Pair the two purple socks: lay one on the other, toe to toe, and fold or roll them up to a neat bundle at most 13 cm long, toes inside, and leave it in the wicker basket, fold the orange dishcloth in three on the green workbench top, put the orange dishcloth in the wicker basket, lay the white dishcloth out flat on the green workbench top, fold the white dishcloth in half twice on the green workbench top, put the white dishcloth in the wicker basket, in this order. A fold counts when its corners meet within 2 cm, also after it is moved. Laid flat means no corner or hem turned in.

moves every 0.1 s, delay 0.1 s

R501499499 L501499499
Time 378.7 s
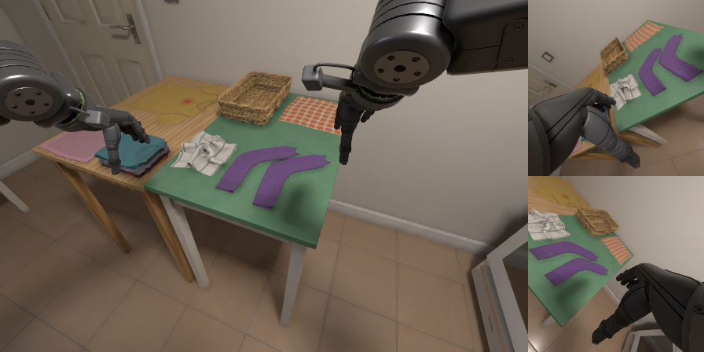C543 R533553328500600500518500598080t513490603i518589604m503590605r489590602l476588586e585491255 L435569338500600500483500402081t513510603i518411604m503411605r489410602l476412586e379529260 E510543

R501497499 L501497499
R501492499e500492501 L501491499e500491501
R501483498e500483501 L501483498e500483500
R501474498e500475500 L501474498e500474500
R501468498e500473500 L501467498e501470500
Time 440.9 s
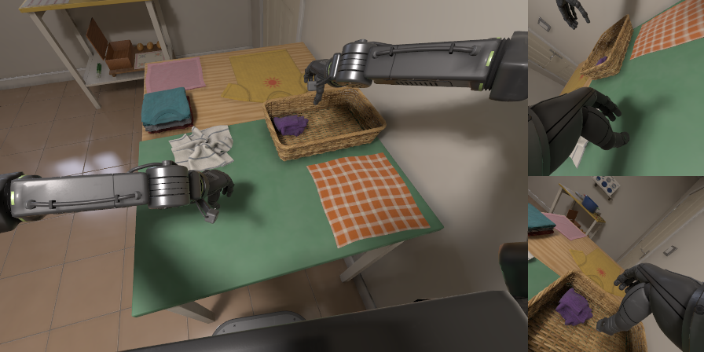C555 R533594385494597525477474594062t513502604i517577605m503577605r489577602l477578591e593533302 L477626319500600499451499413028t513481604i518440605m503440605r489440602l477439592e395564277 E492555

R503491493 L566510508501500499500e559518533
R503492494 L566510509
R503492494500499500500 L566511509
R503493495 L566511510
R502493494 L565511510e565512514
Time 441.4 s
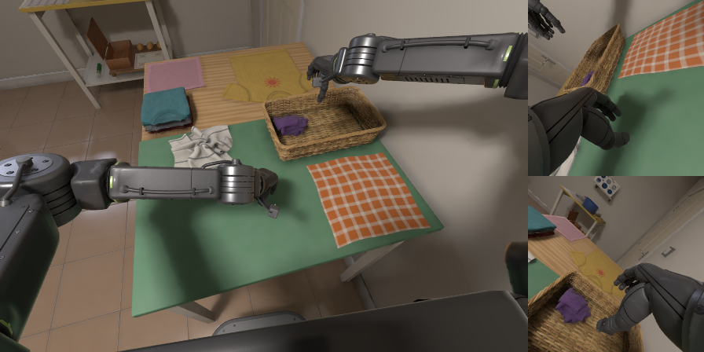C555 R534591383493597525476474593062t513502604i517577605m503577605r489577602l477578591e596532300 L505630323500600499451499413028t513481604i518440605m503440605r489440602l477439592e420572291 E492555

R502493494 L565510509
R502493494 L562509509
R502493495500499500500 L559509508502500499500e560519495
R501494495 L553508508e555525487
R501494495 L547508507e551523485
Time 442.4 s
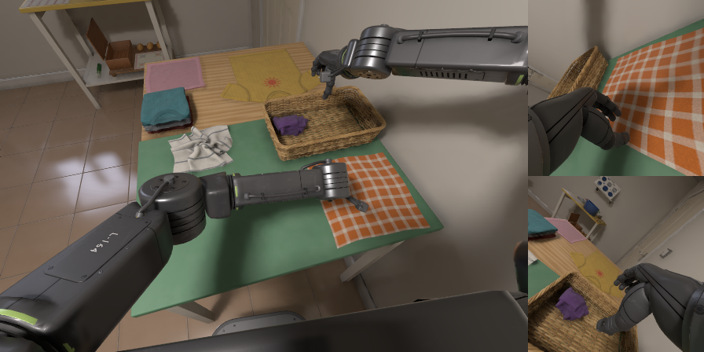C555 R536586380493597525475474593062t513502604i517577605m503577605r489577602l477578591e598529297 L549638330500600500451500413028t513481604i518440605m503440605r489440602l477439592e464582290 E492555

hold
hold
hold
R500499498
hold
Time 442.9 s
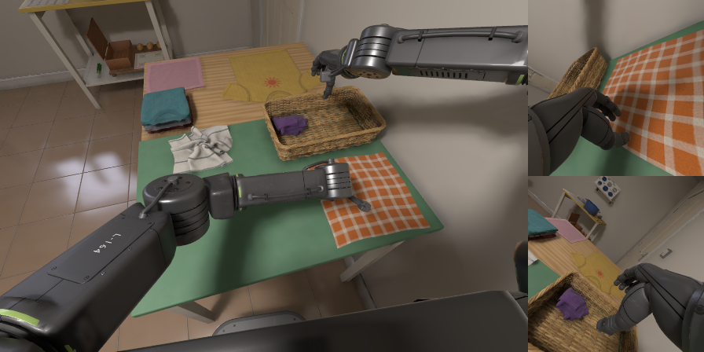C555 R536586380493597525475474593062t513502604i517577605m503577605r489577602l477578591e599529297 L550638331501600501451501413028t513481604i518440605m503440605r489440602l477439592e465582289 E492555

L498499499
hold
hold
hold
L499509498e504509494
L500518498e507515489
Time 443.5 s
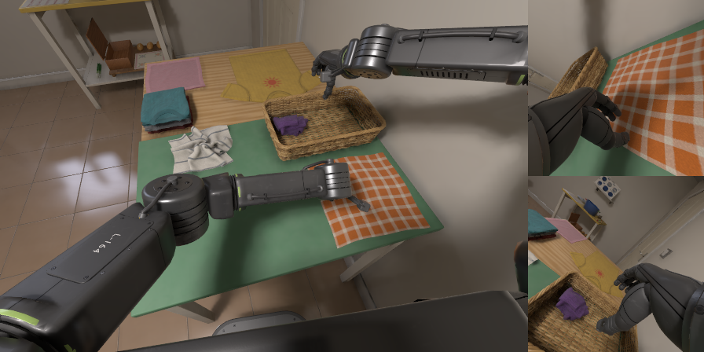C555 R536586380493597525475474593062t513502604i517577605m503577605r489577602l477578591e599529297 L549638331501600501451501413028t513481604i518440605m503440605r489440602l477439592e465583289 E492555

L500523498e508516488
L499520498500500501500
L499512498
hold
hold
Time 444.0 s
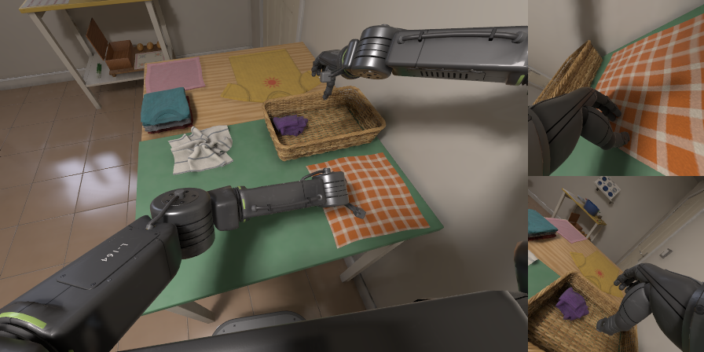C555 R536586380493597525475474593062t513502604i517577605m503577605r489577602l477578591e599529297 L550646331500600500451500413028t513481604i518440605m503440605r489440602l477439592e467587286 E492555

L499501499
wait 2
R499501497t500507500i500495500m500495500r500495500l500492501 L488501496
R498503494499499499500t500512500i500489500m500489500r500489500 L476501493500499500500
R497506490t500512500i500489500m500488500r500488500l500493501 L460501489
R496508487498499499500t500503500i500499500m500499500r500495500 L449501487
R497510486498499499500t500507499i500498499m500499499r500496500l500496500 L440501485500499500500i500501500e438507500
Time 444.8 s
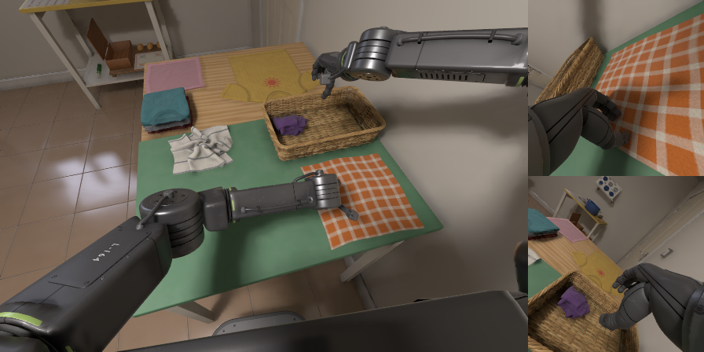C555 R536587379493597524474475593043t513511604i517568606m503568606r490568602l477570592e599530297 L544646329500600501451501413028t513480604i518440605m503440605r489440602l477439592e460589287 E492555

R497510485498499499500t500502500i500497500m500497500r500498500 L437501483t499501501e435504497
R498511485498499499500i500496500m500497500 L435501482499498500500e435501493
R497511484498499499500i500499500 L435501482e436500489
R497511484498499499500t500502500i500499500m500499500 L434502482e437497485
R496511484497499500500t500507499i500497499m500498499 L433502483t499503500e438495481
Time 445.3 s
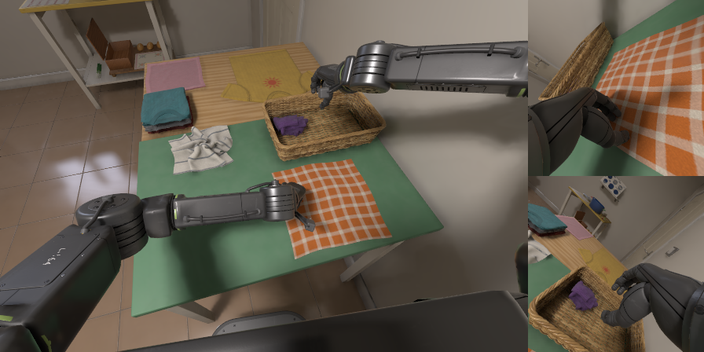C555 R535592373494597521472478593037t513515604i517564605m503565605r490564602l477566592e601531296 L519646323501600501453501412026t513479605i518441605m503440605r489440602l477439592e434591285 E492555

R495512484497499499500t500502500i500499500m500499500 L433502483500499500500t498504500e439492477
R494514483497499499500t500498500 L433502484e441489474
R493517482497499499500 L433502484500498500500t498505501e443486472
R491519480497498499500 L433502486
R488523477496498498500 L434502488t498505501i500499500
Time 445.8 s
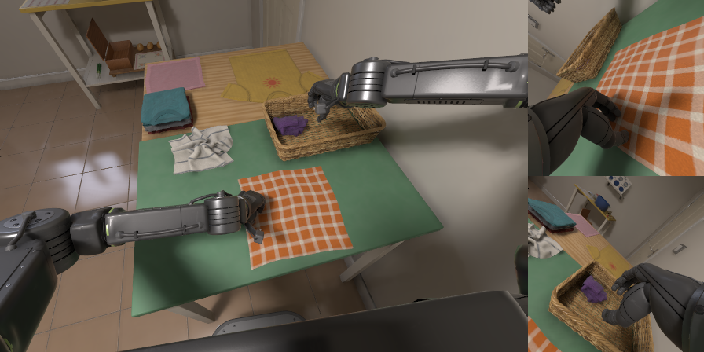C555 R534598366495598517471482594035t513516604i517564605m503564605r490564602l477566592e602533296 L492646317501600501454501411026t513479604i518441605m503440605r489440602l477439592e408588276 E492555

R485527474495498498500e492507508 L437502490499499500500t498505500
R483529474494498498500 L441502492t498505500
R483530474494497498500 L446502494t498505500
R484528477495498498500 L452502495500499501500
R486525479496498499500 L458502496
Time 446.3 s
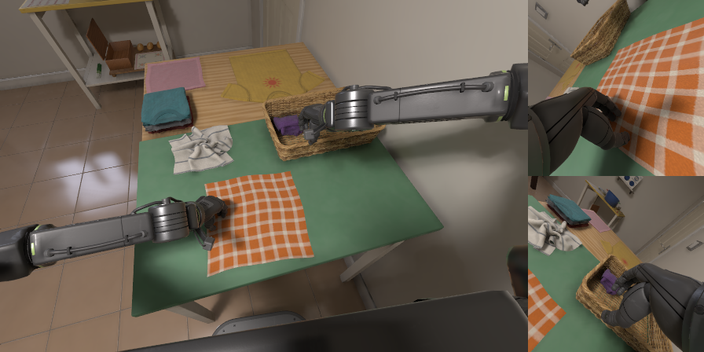C555 R528609356497599510467489594036t513515604i517564605m503564605r490564602l477566592e599537299 L467646313501600500455501411029t513481604i518440605m503440605r489440602l477439592e390580262 E492555

R488521482496498499500 L465502496
R490517486 L472502497500499500500
R493511490 L482502498
L490502498i500501500
Lt498502501
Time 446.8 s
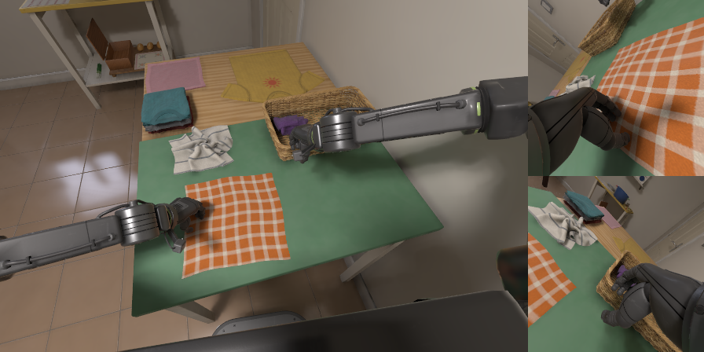C555 R523618349498600505465494593036t513515604i517564605m503564605r490564602l477566592e596541302 L453646312501600500456501410029t513482604i518440605m503440605r489440602l477439592e383574254 E492555

hold
hold
L499502499i500499500
Lt498502500
hold
R499499500
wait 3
R491506495499500500500 L498490501t498505500i500497500m500497500r500497500l500497500
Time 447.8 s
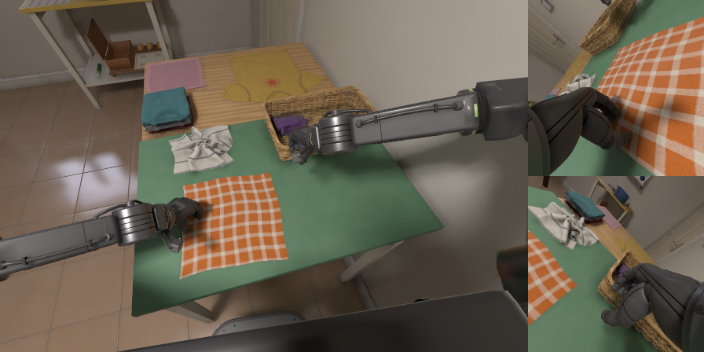C555 R523618349498600505465494593036t513515604i517564605m503564605r490564602l477566592e596542302 L452646312500600500456500410029t513482605i518440605m503440605r489440602l477439592e382574254 E492555

R482514490e483507512 L497480503500499500500t498507500i500496500m500496500r500496500l500496500e496488502
R472521485498501499500 L495477506500491500500t500505500e497489503
R468525483498501499500 L494482508500482500500t501500500
R467526482498501499500 L492489510501476500500
R469526483 L492493512501473500500t501498500
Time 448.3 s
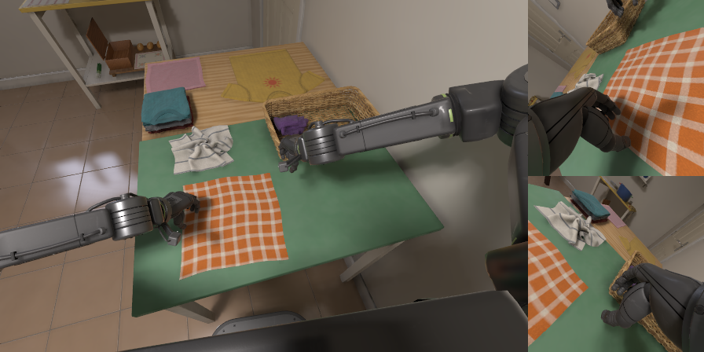C555 R516624345499600503465497594036t513515604i517564605m503564605r490564602l477566592e589545306 L451640314500600500464500407038t511487605i518437605m503437605r489436602l477435592e382571254 E492555

R471524484498501500500 L491495513501472500500
R474521485 L491496514500472500500
R477518487 L491496514500472500500
R481515488499500500500e479512506 L492496513500474500500
R488510492 L494497509500482501500
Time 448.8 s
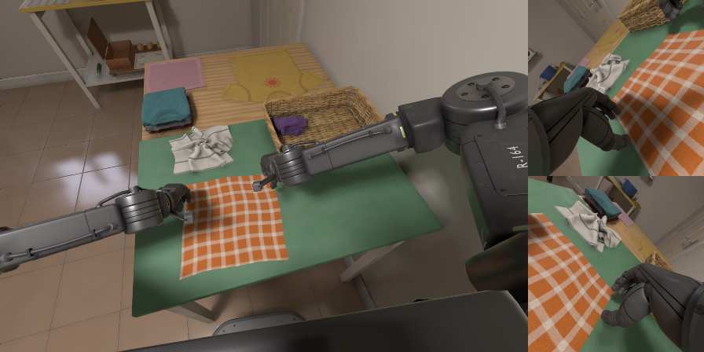C555 R503634339500600501467499594036t513515604i517564605m503564605r490564602l477566592e578553311 L447638320501600500504500400036t512485605i518436605m503436605r489436602l477435592e385575257 E492555

hold
hold
L501499499501499500500
hold
hold
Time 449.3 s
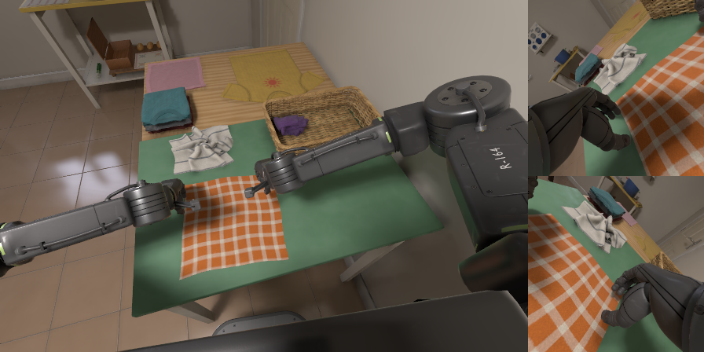C555 R500637337500600500467500594036t513515604i517564605m503564605r490564602l477566592e574555312 L446637322500600500520500402036t512485605i518436605m503436605r489436602l477435592e387577259 E492555

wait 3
R501500499 L501500499
hold
hold
R509504492500506500500 L506507501499505500500
R516508487500510500500 L510514503499509501500e506503507
R516515486500510500500 L511519503499509501500e507505508
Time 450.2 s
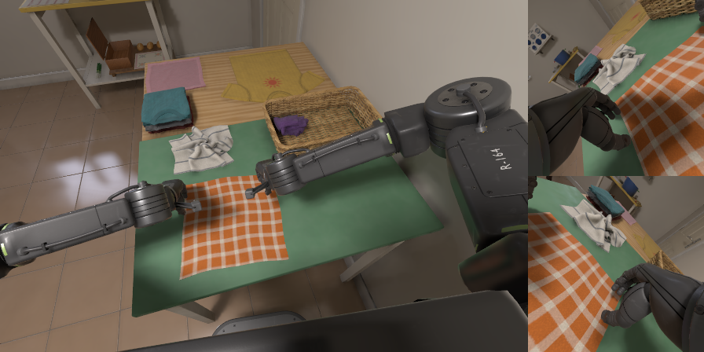C555 R502638336500600500469500595036t513515604i517564605m503564605r490564602l477566592e575556312 L447638322500600500517500402036t512485605i518436605m503436605r489436602l477435592e387577259 E492555

R511520491 L509519502500506501500
R505521495 L505517501
R502517498 L502514500
R500511498
hold
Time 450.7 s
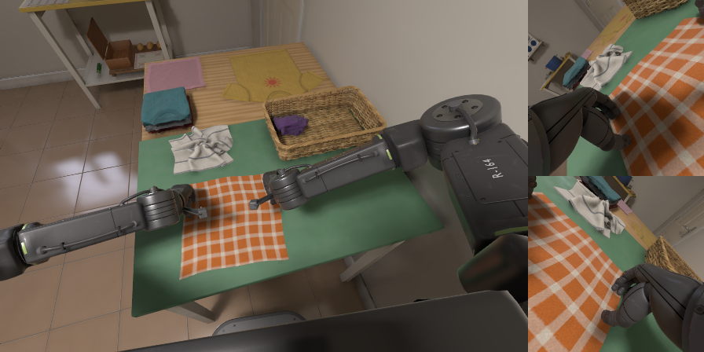C555 R505645333500600500476500597036t513515604i517564605m503564605r490564602l477566592e576561310 L449646323499600500510500401036t512485605i518437605m503437605r489436602l477435592e390580261 E492555

L500502499
Lt501500500
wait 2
Rt500504500i500495500m500495500r500495500l500495500 Lt501495500i500505500m500504500r500505500l500504500
R501502499
Rt500504500r500495500l500495500 L500503499m500504500r500505500l500504500
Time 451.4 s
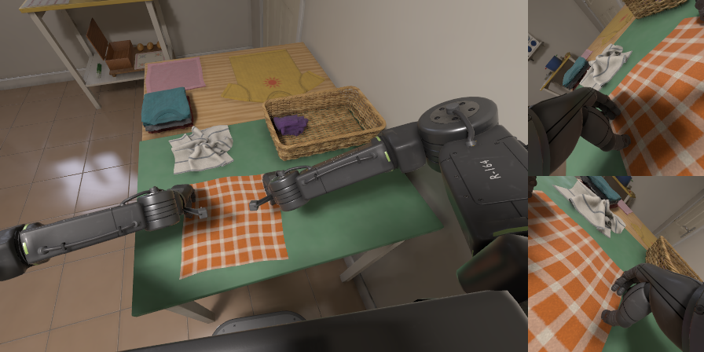C555 R505646333500600501476499597033t513516604i517562605m503562605r490562602l476563592e576562311 L449646324499600500510500401034t512484605i518438605m503438605r489438602l477437592e390580261 E492555

Rt500504500i500495500m500496500r500494500l500495500 Lt500495500i500505500m500504500r500505500l500505500
Rm500496500r500494500l500495500 Lt500495500i500505500m500504500r500505500
Rt500504500i500495500m500496500r500494500l500495500 L500502500i500505500m500504500r500505500l500505500
Rt500504500i500495500m500496500r500494500l501494500 Lt501494500i500505500m500504501r500505500l500505500
Rt500504500i500495500m500496500r500494500l501494500 L500503500t501494500i500505500m500504501r500505500l500505500
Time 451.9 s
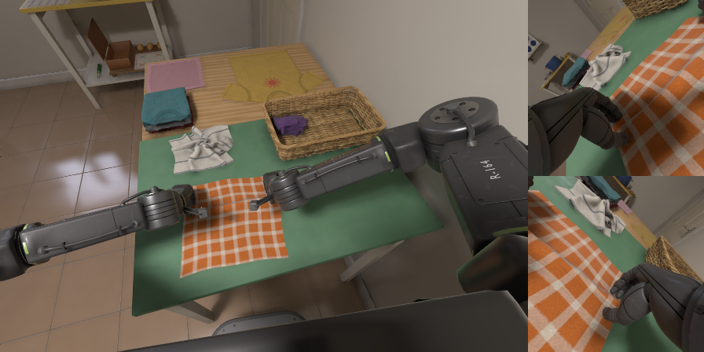C555 R505646334500600500476500597023t513520604i517555605m503556605r490553602l476556592e576563311 L449646324499600500510500401024t512481605i518445605m503444605r489446602l477443592e390580262 E492555

R500503499t500504500i500495500m500496500r500494500l500495500 Lt501493500i500505500m500505500r500505500l500506500
Rt500505500i500495500m500496500r500494500l500495500 L500503499t501493500i500506500m500505500r500506500l500506500
R500502499t500505500i500495500m500496501r500494500l500495500 L500502499t501493500i500506500m500505500r500506500l500506500
Rt500505500i500495500m500496501r500494500l500494500 Lt501492499i500506500m500505500r500506500l500506500
Rt500506500i500494500m500496500r500494499l500494500 Lt501491499i500506500m500505500r500506500l500506500
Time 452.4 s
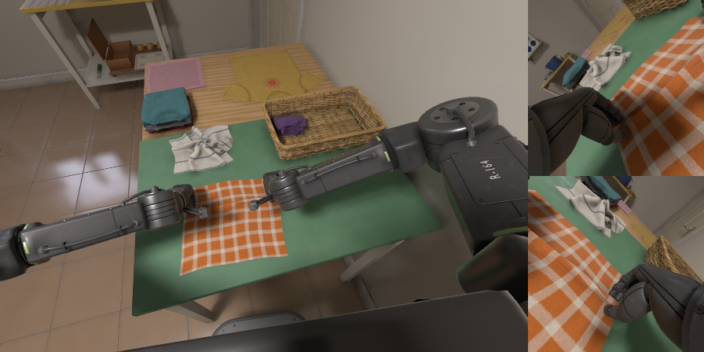C555 R505646334500600500476500597012t513525605i517549606m504550605r489544603l477548592e576563311 L449646324499600500510500401011t512475605i518452606m503451605r489454602l476452592e390580262 E492555

Rt500506500i500494500m500495500r500495499l500494500 L499503500t500492499i500507499m500505500r500506500l500506500
Rt500506500i500494499m500495500l500495500 Lt500493499i500507498m500506499r500505500l501505500
Rt500507500i500493498m500495500 Lt500498500i500506498m500506500
Rt500503499i500493498m500494500 L500502499t500498499m500506499
Rt500508498i500495499m500498499 Lt500493498i499503499m500501499
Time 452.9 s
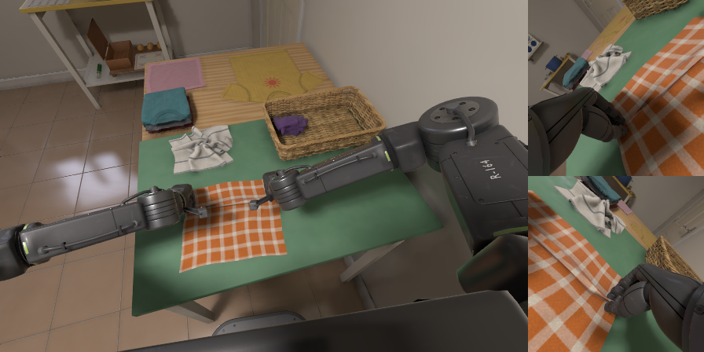C555 R505645334500600500476500597004t513528606i518544606m503545606r489538602l476540592e576562311 L449645324499600500510500401001t513472605i518457606m503458606r489462603l477459592e390580262 E492555

Rt501516495i499491497m500496498 L500503499t501485495i498507497m501502498
Rt501524491i498489495m500495497 Lt502478492i498511495m501504497
R501502499t501524490i499489495 L499503499t502476491i499512495
L499503499500500500500
Rm501496498
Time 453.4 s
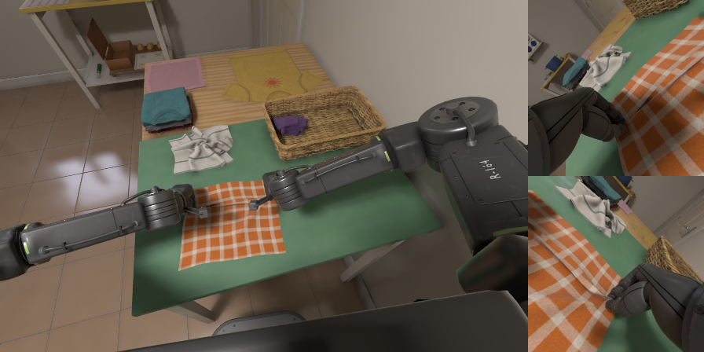C555 R505646333500600500476500597000t514532604i519542606m503542605r489538602l476540592e576562311 L449646324499600500510500401000t514469605i520458606m504458605r489462603l477460592e390580262 E492555

Lt500478491m500505498
Rt501520492m501495498
L499503499m500506497
hold
R501500500t500519493i494490496 L499502499t501481492
R500495501t500517493i494491496m500496498 L499496500t500483493i494509496m501505498
R500488503t500515494 L498489502t500484494m501504498
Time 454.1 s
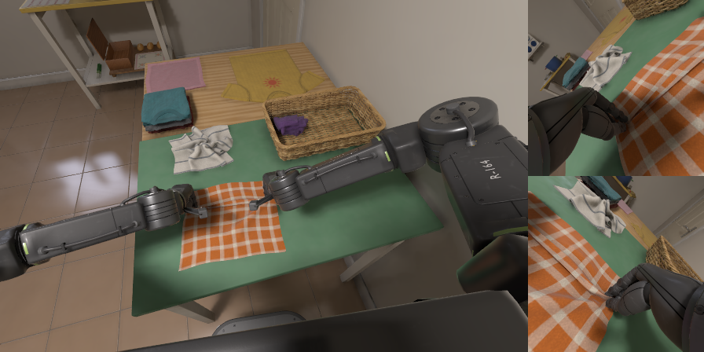C555 R505645333500600500476500597000t514534605i522542606m504542605r489538602l476540592e576562311 L449645324500600500510500401000t514467604i523458605m502459605r489462603l477460592e390580261 E492555

R500480505 L498481504t500486495
R500477505t501514495 L499477504i496509496m501504498
R501482503t501513495i497490496 L499482503t501488495
R501490501
Rt501512496i498490496m500496499 L499496500t500488496
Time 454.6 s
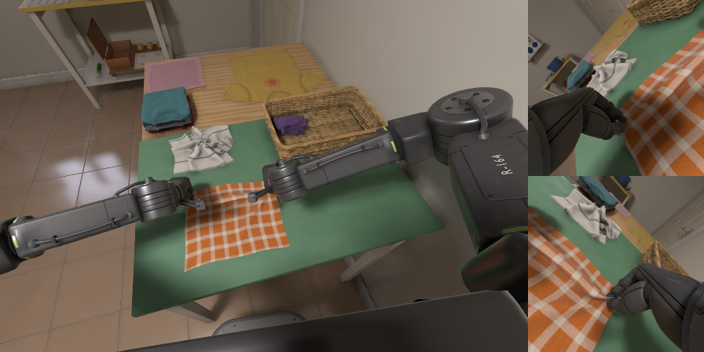C555 R505639335500600500476500597000t513534604i518544606m503542605r489538602l476540592e577559311 L449639325500600500510500401000t514466604i520456606m503458605r489462603l477460592e389578262 E492555

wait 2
Lt500489496i497510496
R500493503502500500500 L499493503501500500500
R499482510504499500500e500487502 L497482510503501500500
R498473518505498501500e501482502 L495473517505502500500
R497469525506498501500e501480502 L494468523506503500500
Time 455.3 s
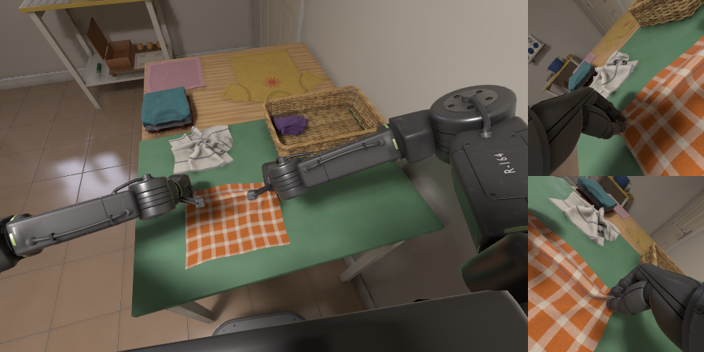C555 R504636336500600502476498597000t513534605i518544606m503542606r489538602l476540592e577557311 L449637327500600501510501400000t514466605i519456606m503458605r489462603l477460592e388577262 E492555

R497473528505499501500e499484502 L494472527506502500500
R496479530505500501500e497489502 L494478529505501501500
R496486528504500501500e496493502 L494486528504501501500
R497491526503500501500e495495502 L494490525503500501500
R498494519 L495494518m500504498
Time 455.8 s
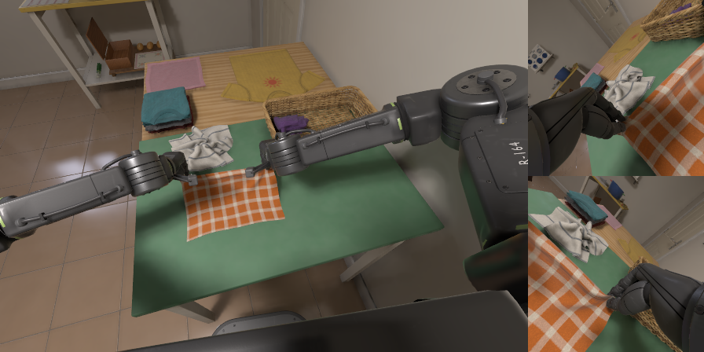C555 R502626348498600509474491596000t513534605i518544606m503542606r489538602l476540592e577551312 L447627338500600508507508401000t514466605i519456606m503458605r489462603l477460592e388573265 E492555

L497496510502500500500
hold
hold
hold
hold
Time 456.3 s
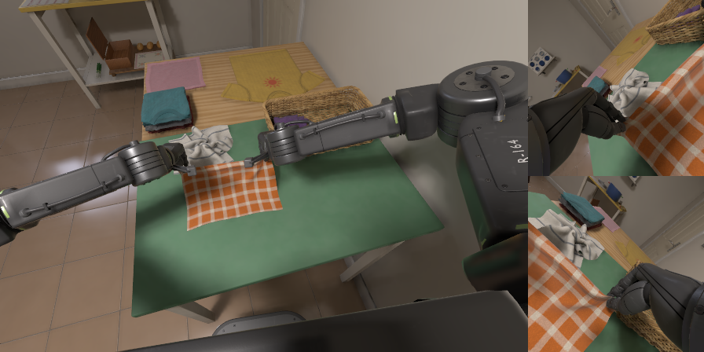C555 R501625352498599510474490596000t513534605i518544606m503542606r489538602l476540592e576550312 L446625343500599511507511401000t513466605i519456606m503459605r489462603l477460592e389572266 E492555

hold
hold
L499499499
hold
hold
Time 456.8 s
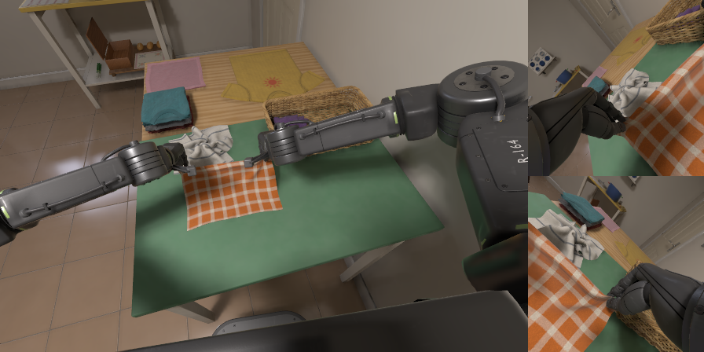C555 R501625352498599510474490596000t513534605i518544606m503542606r489538602l476540592e576550312 L446625343500599511507511401000t513466605i519456606m503459605r489462603l477460592e389572266 E492555

hold
hold
R503503489502500501500 L502502485501499501500
R505506478504500501500 L504505471503499501500
R507509468506500502500 L507508459505499501500e491506482
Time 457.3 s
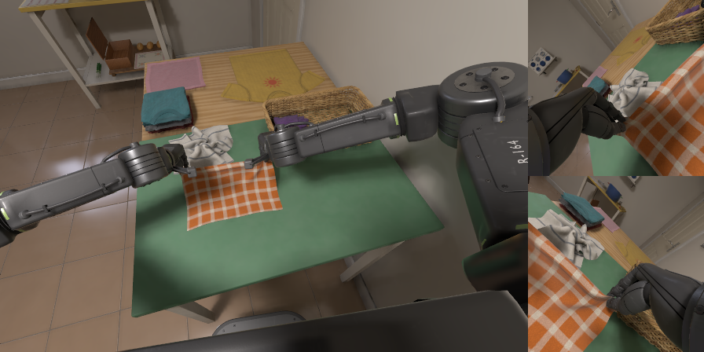C555 R502626351497599511474489596000t513534605i518544606m503542606r489538602l476540592e576550312 L446626341499599511507511401000t513466605i519456606m503459605r489462603l477460592e389572266 E492555

R508511463506500502500 L508510454506500501500
R508515461508500502500 L507515454508500501500
R508519460509500502500e505525494 L507520455509500501500
R508523461510500503500e502529493 L507524458510500501500
R507526463510500503500 L506525462510500501500
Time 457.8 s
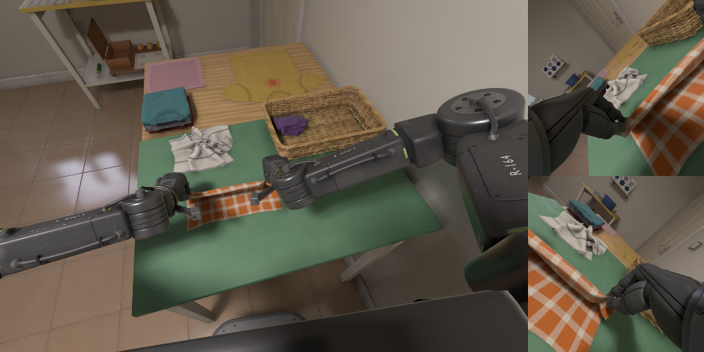C555 R504632337495597522475477594000t513534605i518544606m503542606r489538602l476540592e580558310 L449632323498598522507522403000t513466605i519456606m503459605r489462603l477460592e386577257 E492555

R506527469509500503500e503536489 L505526468509500501500
R505526474508500502500e505538486 L503525474508500500500
R505523480506500502500e507537483 L503523480507500500500
R504519484505500501500e508532483 L502519484505500500500
R503512490503500501500 L501512489503500501500
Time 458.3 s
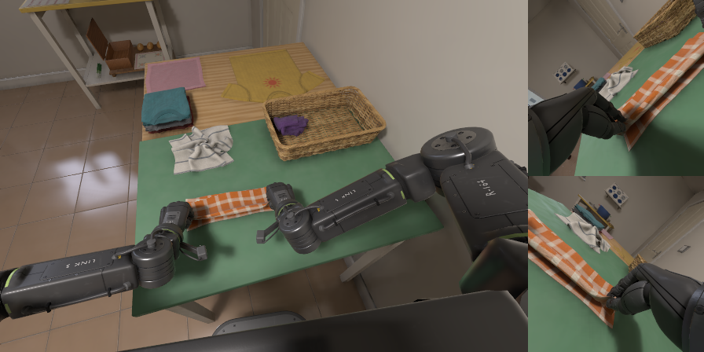C555 R506642326491594533476466591000t513534605i518544606m503542606r489538602l476540592e581573305 L451642313498594534507534406000t513466605i519456606m503459605r489462603l477460592e386584249 E492555

hold
hold
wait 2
Rt501511496m501497498 Li498510496
Rt500506497i499495498m501500499r500504501l499504500 Lt500494497i499506498m501500499r500496500l499496500
Rt500497499i499504500m500507500r500508500l499510500 Lt499503499i499497499m501492500r499489500l498490500
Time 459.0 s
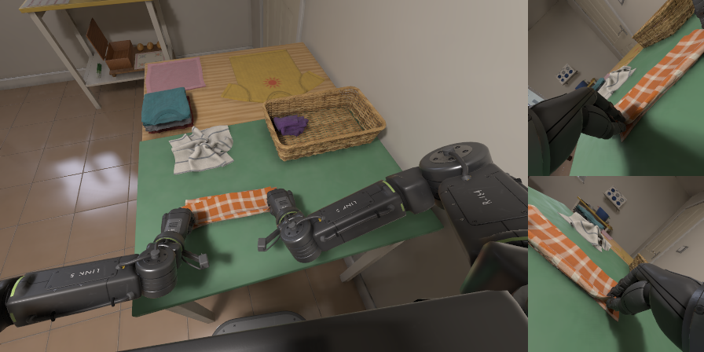C555 R506644324490593535476464590000t513534605i518544606m503542606r489538602l476540592e583578302 L451644311497594535506535407000t513466605i519456606m503459605r489462603l477460592e387586248 E492555

Rt499491500i499512501m500512500r500515500l500515500 Lt499509500i499488500m501487500r500487500l499486500
Rt499490500i499513500m500512500r500511500 Lt499510500i499489499m500488500
Rt499491501i500508499m500507500r500509500 Lr501492500
Rt500496500i500502499l501504500 Li500498499l501496500
Rr500503500 Lt500501500
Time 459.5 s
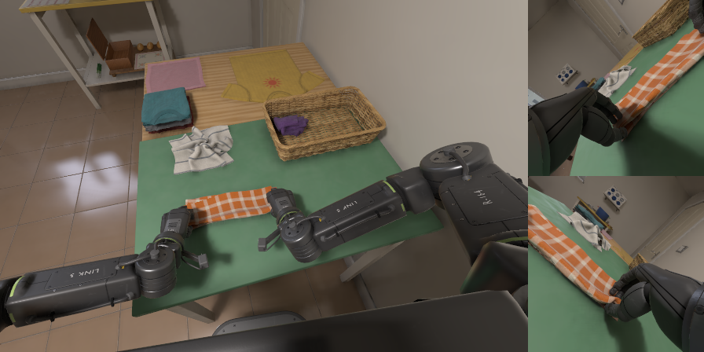C555 R507644324491593535476464590017t512525604i517556606m503555605r489552602l476555592e583578302 L451644311497594535506535407017t512475604i518445605m503446605r489448602l476446592e387586248 E492555

Ri500499500 Li500501500
hold
hold
R501494498t500495500i500505500m500505500r500506500l500506500 L501494498t500506500i500493500m500494500r500493500l500493500
R501488496t500489500i500511500m500511500r500511500l500511500e508502495 L501488497t500511500i500489500m500489500r500489500l500489500
R501481493e517511485 L501480494
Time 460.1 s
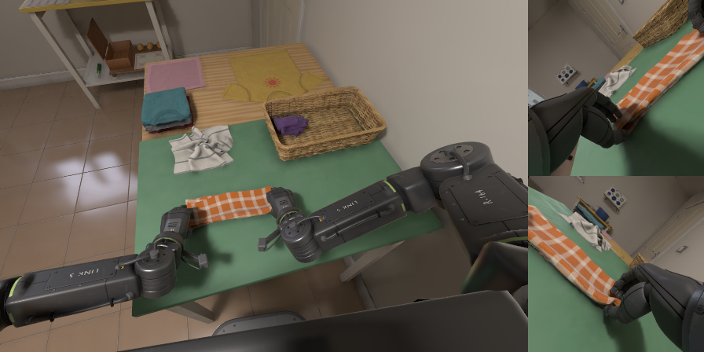C555 R507643324491593535476464590023t512522604i517557606m503557606r489558602l477560592e583578302 L451643311497594535507535407024t512479604i518442605m503442605r490442603l477440592e387586248 E492555

R502477493499500500500e523521475 L501476494499500500500
R499481505493499498500e516512484 L501480506493498499500
R495488519486499495500 L500488521485496498500
R491495530480498494500 L500495532480495497500
R489497532478498494500 L500497536478495497500
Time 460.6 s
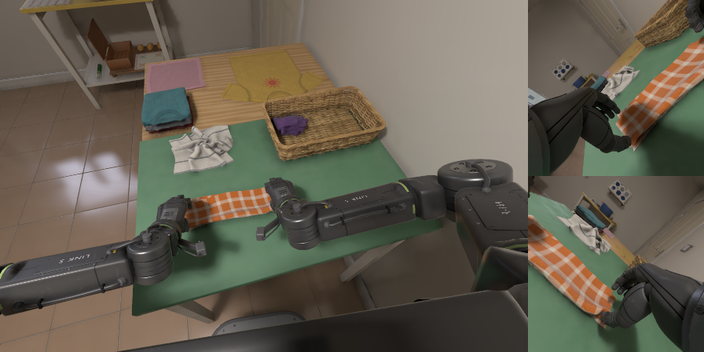C555 R506637326494597525474474593040t512513604i517566606m503566606r489566602l477567592e588581298 L451636314497597526510526404040t512487604i518435605m503434605r490434602l477433592e385583251 E492555

R489496529480498495500 L501497532480496497500e512489533
R490496523483498496500 L501496526483496497500
R494496515489499498500 L501497516488497498500
hold
hold
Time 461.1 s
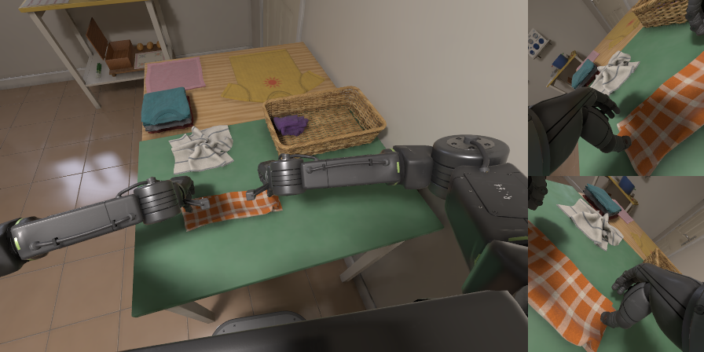C555 R502636335500600500471500596040t512513604i517566606m503566606r489566602l477568592e583574303 L451636324500600500516500401040t512487604i518435605m503434605r490434602l477433592e390579262 E492555

R500499499500500500500
hold
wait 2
L499502490505504501500
L497504481510509501500
L496507474514512501500
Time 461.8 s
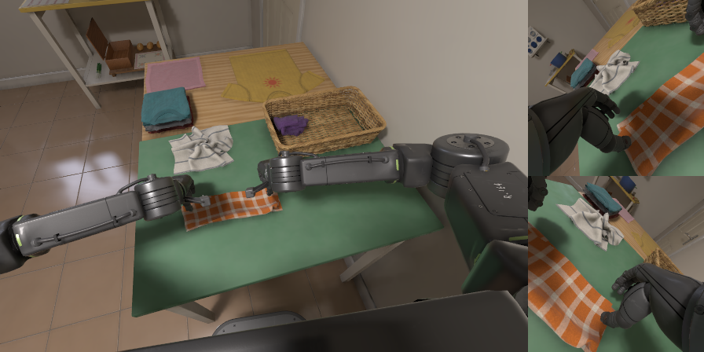C555 R502636336500600499471501596040t512513604i517566606m503566606r489566602l477568592e583574304 L451636324500600500515500401040t512487604i518435605m503434605r490434602l477433592e390579262 E492555

L496508473515512501500
L498512475512511501500
L500514479509509500500
L501516487505507500500
L501514495503504500500
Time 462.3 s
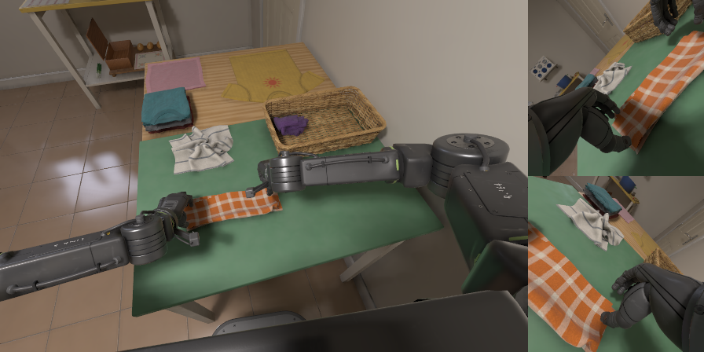C555 R502636336500600500471500596040t512513604i517566606m503566606r489566602l477568592e583574304 L450640314500598519499519402040t512487604i518435605m503434605r490434602l477433592e384580250 E492555

L500511501
L500508504
hold
hold
hold
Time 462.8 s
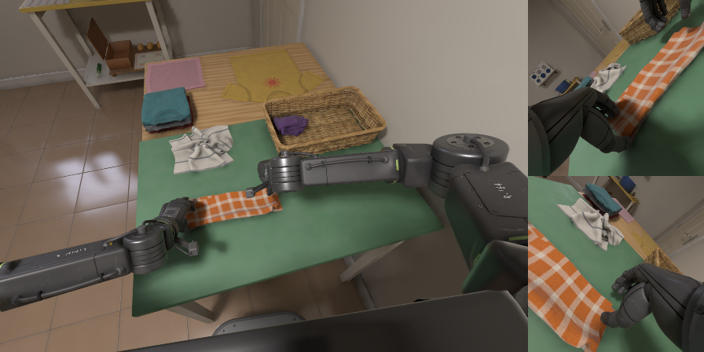C555 R502636336500600500471500596040t512513604i517566606m503566606r489566602l477568592e583574304 L450644314501598521495521402041t512487604i518435605m503434605r490434602l477433592e384582249 E492555

hold
L500502501496500500500
L501503502491500500500t501499501e502494512
L501504503487500500500
L501504503487500501500
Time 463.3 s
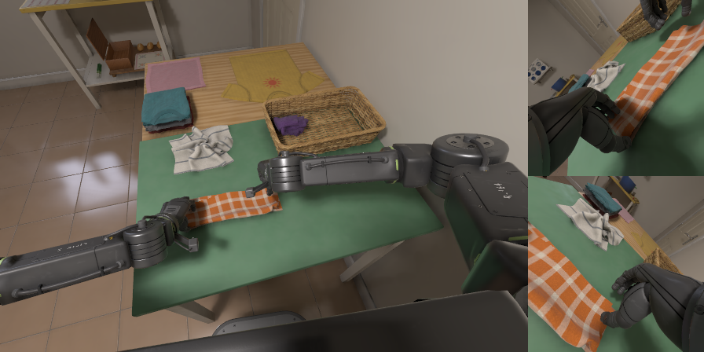C555 R502636336500600500471500596040t512513604i517566606m503566606r489566602l477568592e583574304 L450645315501599515495515401041t512488604i518435605m503434605r490434602l477433592e385581251 E492555

L500503502490500501500
hold
Lt502498500
hold
hold
L501502500t502504500i500495501m500495501r500495500l500495500
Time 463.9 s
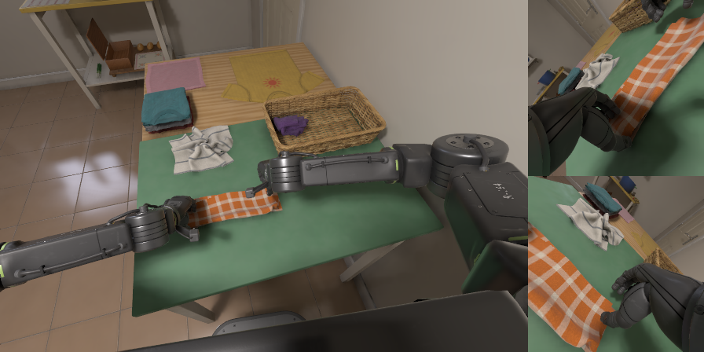C555 R502636336500600500471500596040t512513604i517566606m503566606r489566602l477568592e583574304 L450646315500600504495504400041t512487605i518435605m503434605r490434602l477433592e385579255 E492555

L501502501i500495501m500494501
L501502502t502505500i500496500
L501502502500501500500t502505500m500495500
hold
Lt502504500
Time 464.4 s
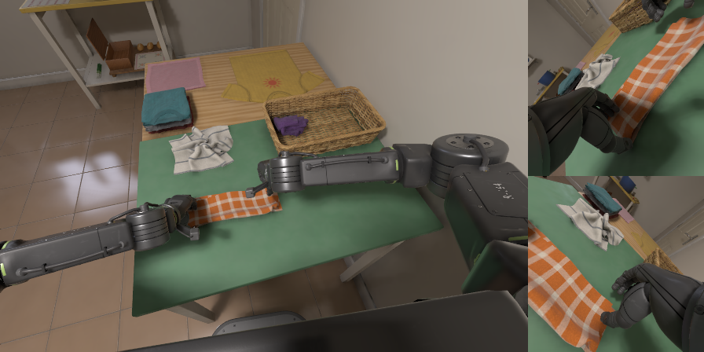C555 R502636336500600500471500596040t512513604i517566606m503566606r489566602l477568592e583574304 L450646316500600504494504400048t512491605i518430605m503430605r490430602l477428592e386579255 E492555

hold
hold
Lt503503500m501498500
Lm501499500
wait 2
L500492499t502501500i500501500r500501500
L500483500500499500500t500495500i500505500m499504500r500504500l500504500
L500477510500494499500
